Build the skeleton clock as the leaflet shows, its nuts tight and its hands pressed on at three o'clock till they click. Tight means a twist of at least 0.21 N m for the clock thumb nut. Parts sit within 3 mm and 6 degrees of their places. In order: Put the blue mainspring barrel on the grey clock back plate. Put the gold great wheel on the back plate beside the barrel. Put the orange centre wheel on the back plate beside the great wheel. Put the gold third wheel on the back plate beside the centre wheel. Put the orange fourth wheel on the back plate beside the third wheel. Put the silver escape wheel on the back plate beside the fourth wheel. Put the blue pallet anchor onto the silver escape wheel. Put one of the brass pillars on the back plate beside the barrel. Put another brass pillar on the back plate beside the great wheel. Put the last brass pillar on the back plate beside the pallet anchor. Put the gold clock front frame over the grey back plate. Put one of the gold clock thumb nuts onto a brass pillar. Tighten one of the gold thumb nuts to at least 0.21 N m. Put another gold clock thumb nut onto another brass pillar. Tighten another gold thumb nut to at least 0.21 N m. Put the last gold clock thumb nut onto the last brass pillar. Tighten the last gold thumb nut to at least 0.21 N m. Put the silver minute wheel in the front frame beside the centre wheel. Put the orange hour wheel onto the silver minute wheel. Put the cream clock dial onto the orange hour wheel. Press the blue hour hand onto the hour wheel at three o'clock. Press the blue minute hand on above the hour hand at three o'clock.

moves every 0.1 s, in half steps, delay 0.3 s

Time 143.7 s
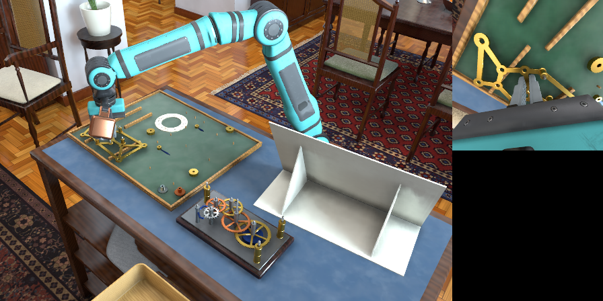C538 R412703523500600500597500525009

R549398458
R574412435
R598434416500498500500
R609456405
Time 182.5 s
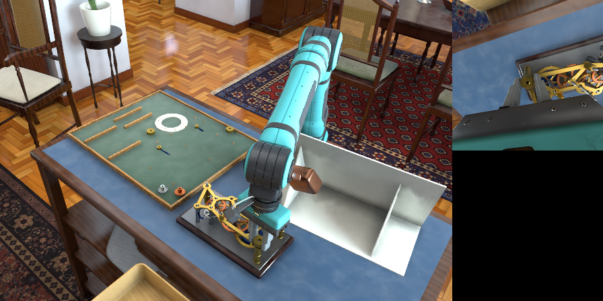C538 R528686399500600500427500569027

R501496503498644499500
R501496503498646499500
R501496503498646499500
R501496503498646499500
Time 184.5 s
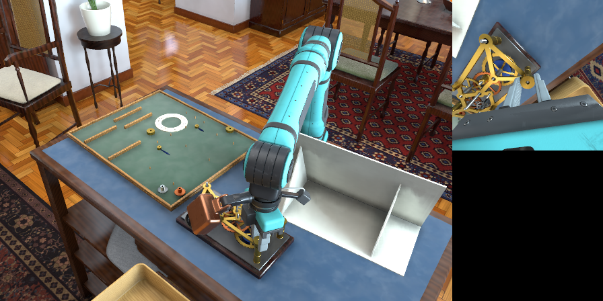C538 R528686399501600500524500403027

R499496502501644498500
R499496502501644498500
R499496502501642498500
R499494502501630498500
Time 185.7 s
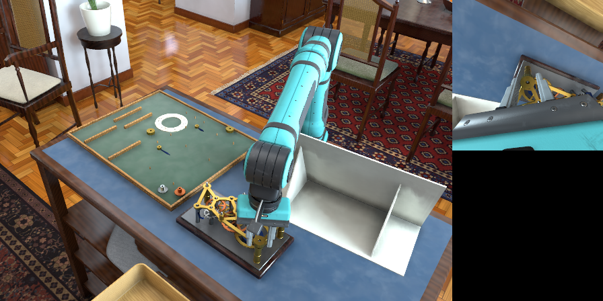C538 R528686399500600500400500507035

R499498502500380500500
R499496502498364499500
R499496502498358499500
R499496502497356501500
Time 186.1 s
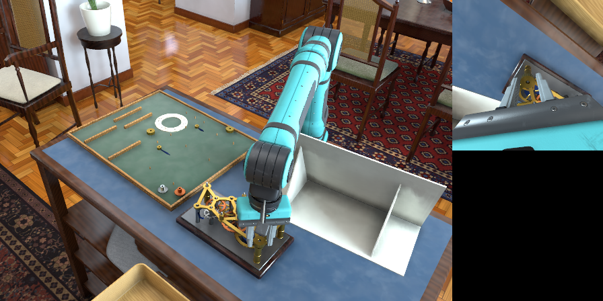C538 R528686399500600500401501484035

R499496502497356501500
R501496503497356501500
R501496504499356502500
R501498504499356502500
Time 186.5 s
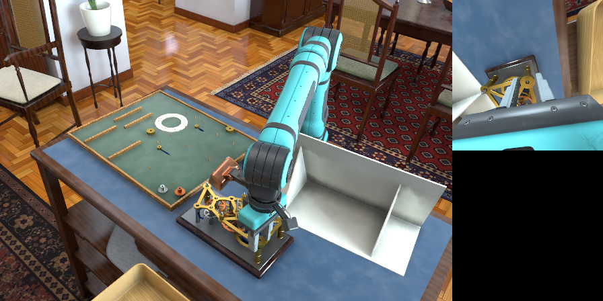C538 R528686399501600500439501421035

R499498504497356501500
R499498502498356499500
R499496502498356499500
R499496502498354499500
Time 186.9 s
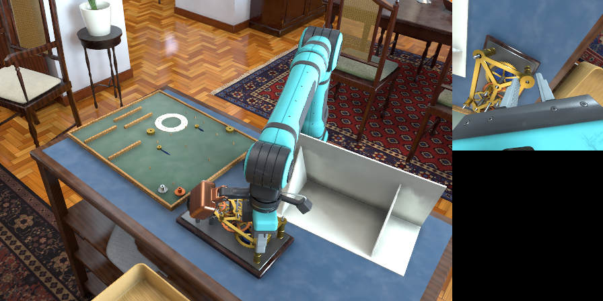C538 R528686399500600501512500401035

R499496502498354499500
R499496502498356499500
R499498502498356499500
R501498503500356500500
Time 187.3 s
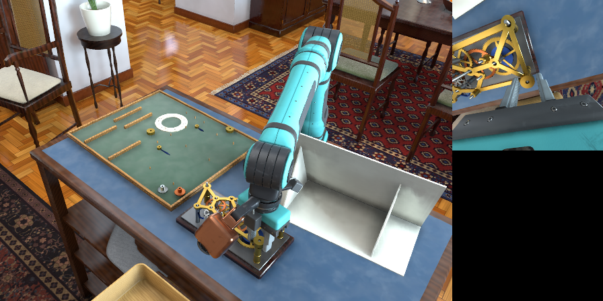C538 R528686399500600500579500439035

R501498504500356500500
R501496504500356500500
R499496504498356499500
R499496502498356499500
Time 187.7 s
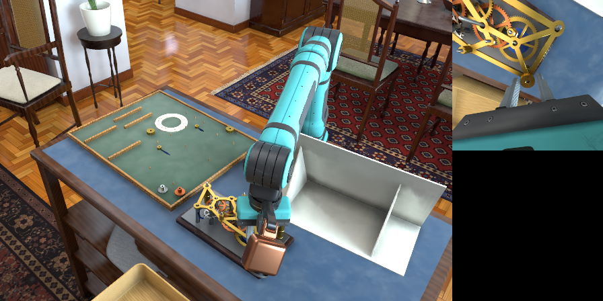C538 R528686399500600500598500522035

R499498502500356500500
R499498502500354500500
R499498502500354500500
R499496502500356500500
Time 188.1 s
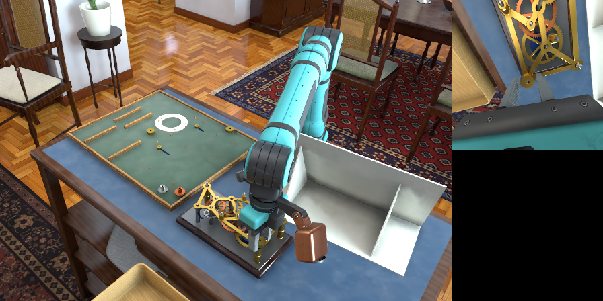C538 R528686399500600500561500579035

R499496502500358500500
R499496502500372500500
R499498502502392501500
R499498504502428501500
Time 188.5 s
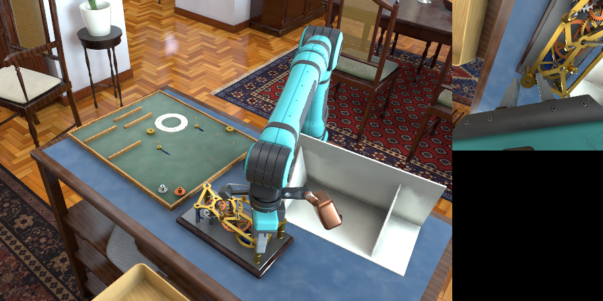C538 R528686399500600499487501599035

R499498504502460501500
hold
R501496503500496500465
hold
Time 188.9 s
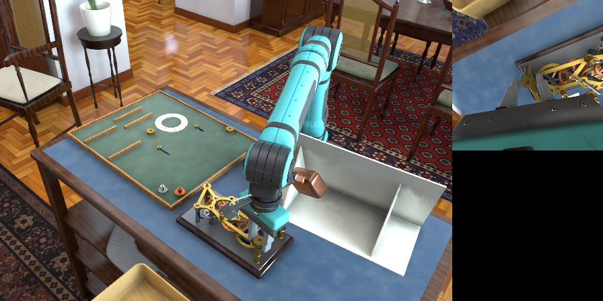C538 R528686399500600500431500573035

hold
hold
R499496502500506500500
R499496502500528500500
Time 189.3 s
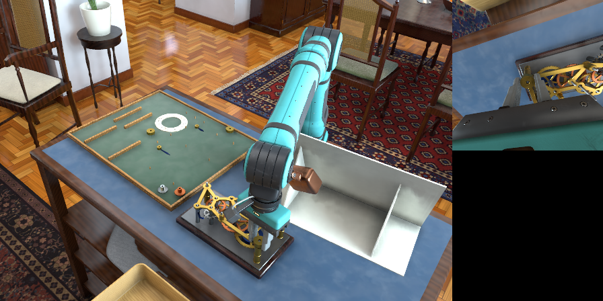C538 R528686399500600500426500568027

R499496502500558500500
R499496502500592500500
R501496503500618500500
R501496503500634500500
R501496503500642500500
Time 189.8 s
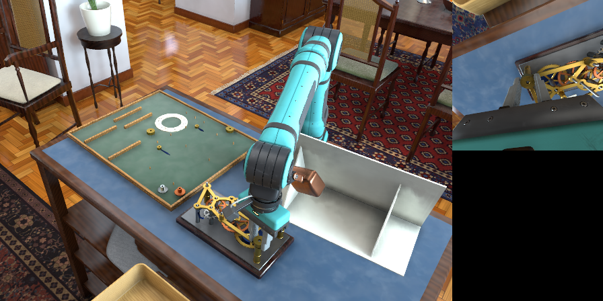C538 R528686399500600500435500576027

R501496503500644500500
R501496503500644500500
R499496502500644500500
R499496502500642500500
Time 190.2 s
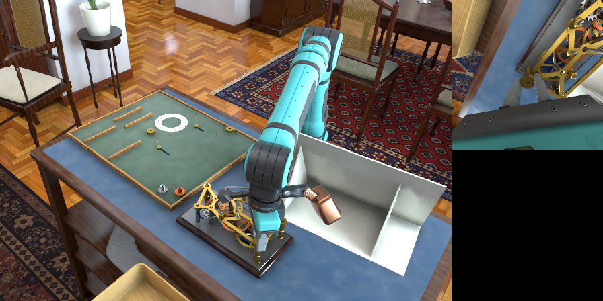C538 R528686399500600500496500600027

R499496502500644500500
R499496502500644500500
R499496502500644500500
R499496502500640500500
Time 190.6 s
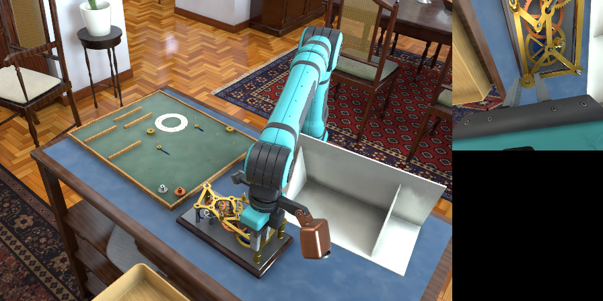C538 R528686399500600500567500574027

R499496502500628500500
R500496500500608500500
R499496502500572500500
R499496502500540500500
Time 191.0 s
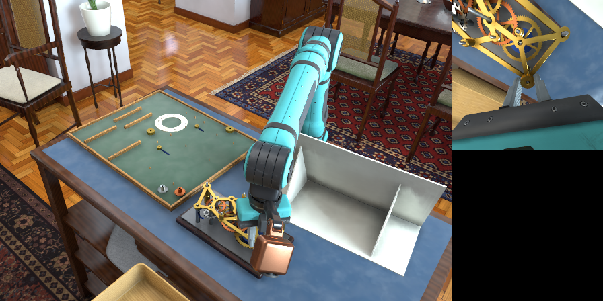C538 R528686399500600500600500496027

hold
hold
hold
hold
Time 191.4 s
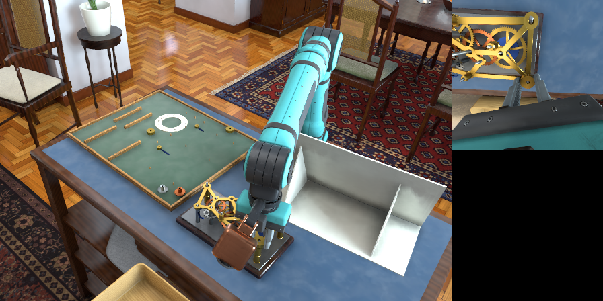C538 R528686399500600500591500458027

R499496502500514500500
R499496502500528500500
R499496502500540500500
R499496502500546500500
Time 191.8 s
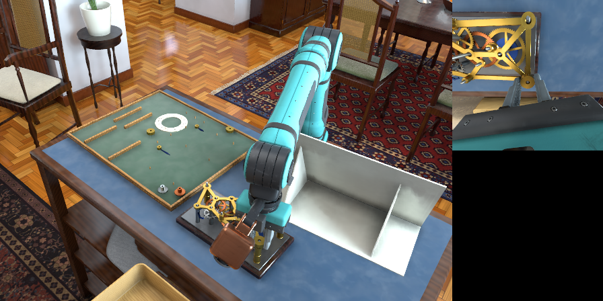C538 R528686399500600500590500456027

R499496502500546500500
R499496502500548500500
R499496502500548500500
R499496502500548500500
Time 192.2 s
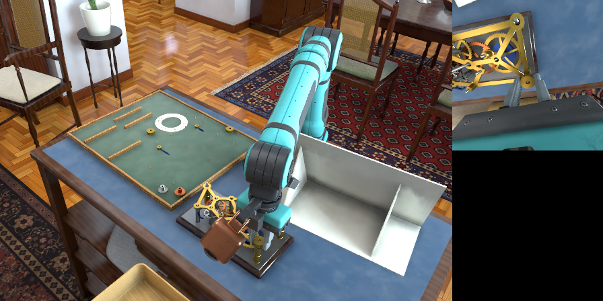C538 R528686399500600500579500439027

R499496502500548500500
R499496502500548500500
R499496502500548500500
R499496502500548500500
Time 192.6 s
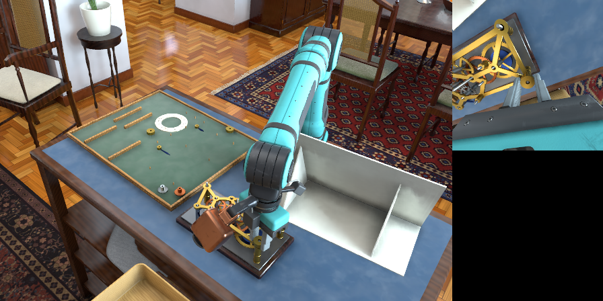C538 R528686399500600500561500421027

R499496502500548500500
R499496502500548500500
R499496502500546500500
R499496502500546500500
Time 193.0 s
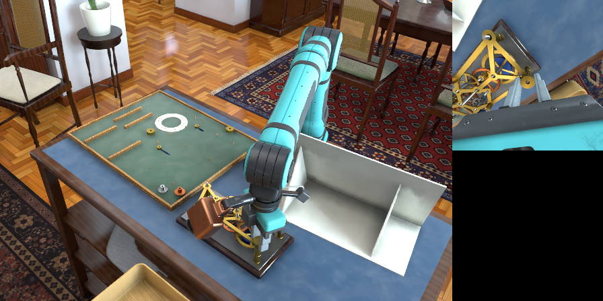C538 R528686399500600500538500408027

R499496502500546500500
R499496502500548500500
R499496502500548500500
R499496502500548500500
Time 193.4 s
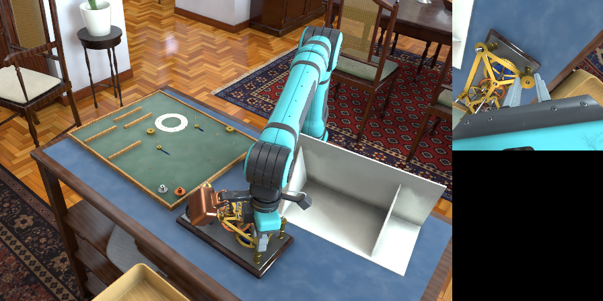C538 R528686399500600500514500401027

R499496502500548500500
R499496502500548500500
R499496502500548500500
R499496502500548500500
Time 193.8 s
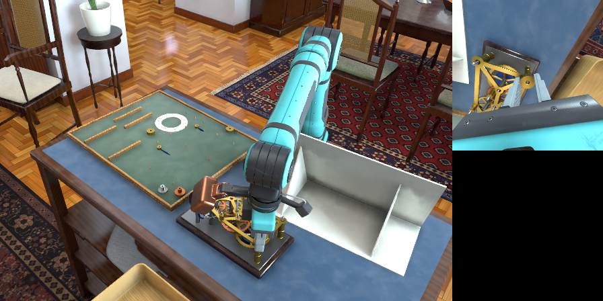C538 R528687399500600500488500401027

R499496502500548500500
R499496502500548500500
R499496502500550500500
R499496502500548500500
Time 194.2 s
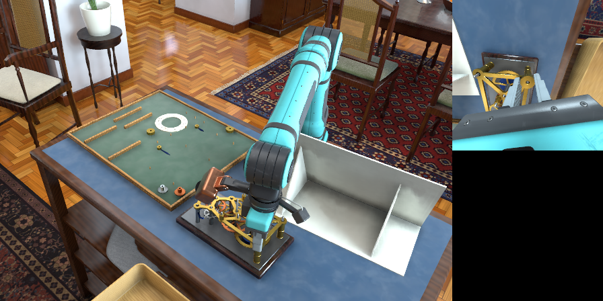C538 R528687399500600500460500408027

R499496502500540500500
R499496502500528500500
R499496502500522500500
R499496502500518500500
